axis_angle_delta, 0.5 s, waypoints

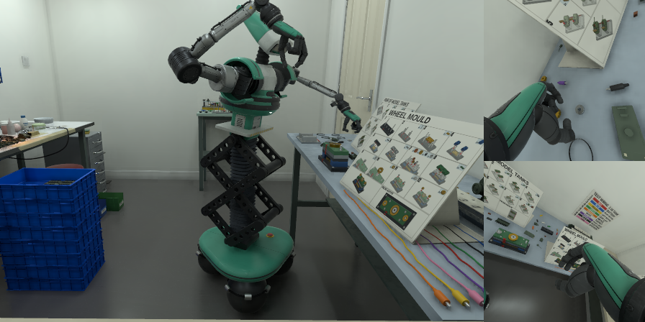R 334 -344 1202, 1 0 -100, 97 26 1, 24, tips 15 27 125, 23 66 126, 6 67 125, -10 40 66, -21 39 59. L 406 511 842, 1 1 -100, -97 26 0, 21, tips 17 -22 106, 17 -72 107, 6 -43 74, -10 -40 66, -22 -39 60. Base. Camera 743 -1418 1164, -47 84 -26, 87 49 2

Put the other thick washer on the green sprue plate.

right position: 0.0 0.0 0.0; gripper: 2.4; thumb: 0.0 0.0 0.0; index: 0.0 0.0 0.0; middle: 0.0 -0.1 0.0; ring: 0.0 0.0 0.0; little: 0.0 0.0 0.0
left position: 0.2 -1.8 -4.4; rotation: 0.80 -0.56 0.21 0.2; gripper: 2.1; thumb: 0.0 -0.1 0.0; index: 0.0 0.0 0.0; middle: 0.0 0.0 0.0; ring: 0.0 0.0 -0.1; little: 0.1 0.0 0.0
base: 0.0 0.0 0.0
